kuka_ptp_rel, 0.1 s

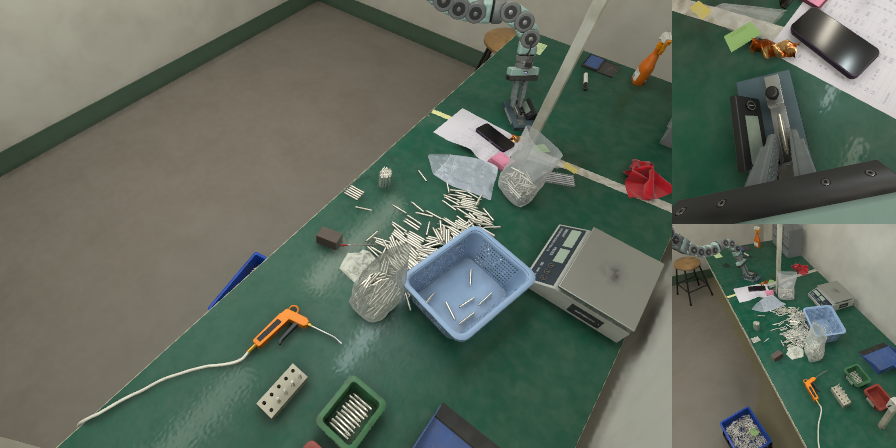R joints -38 15 9 12 -10 -29 -107, 728 148 43, 28 -30 -91, -74 -68 0, 18. Torso joints 353. Base. Camera 1099 -1414 1136, -39 45 -81, 75 66 0

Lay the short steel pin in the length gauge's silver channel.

PTP_REL {A1 0.03, A2 -0.09, A3 0.02, A4 0.33, A5 0.09, A6 -0.36, A7 -0.19}
